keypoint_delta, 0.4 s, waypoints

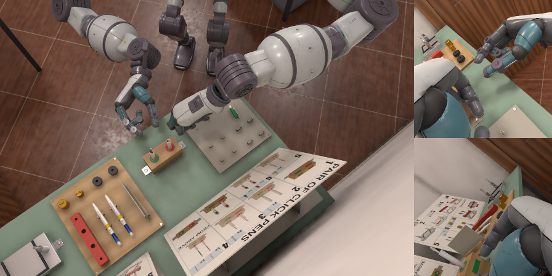R -172 985 395, 54 5 -84, -84 0 -54, 17, tips 21 32 154, 23 84 155, 9 54 93. L -42 986 401, 0 100 -1, 91 0 43, 6, tips 24 -39 133, 26 -77 135, 9 -54 93. Base. Camera 1838, 0 94 34, 100 0 0

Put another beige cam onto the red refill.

R500501500496499498504499502t500500500i499500500m500501500 L503525505501500503501500502t500499500i500500500m500500500 B500500500
